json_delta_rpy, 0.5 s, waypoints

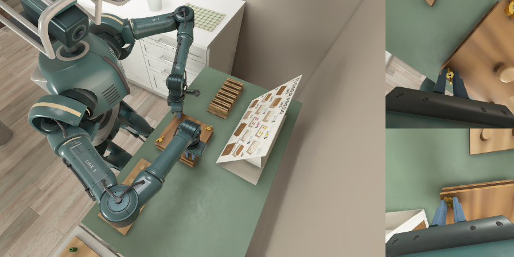R 425 -164 914, 0 0 -100, -95 31 0, 16. L 343 47 912, 0 0 -100, 5 -100 0, 16. Base. Camera 478 -495 1680, -7 52 -85, 99 12 -1

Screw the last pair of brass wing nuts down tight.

{"right": {"position": {"x": -0.1, "y": -0.7, "z": -1.8}, "rotation": {"roll": 0.1, "pitch": 0.0, "yaw": -14.7}, "grip": 0.00}, "left": {"position": {"x": 0.2, "y": 0.1, "z": -0.2}, "rotation": {"roll": -0.1, "pitch": 0.0, "yaw": 0.0}, "grip": 0.01}, "base": {"forward": 0.1, "left": 0.0, "turn_left": 0.0}}
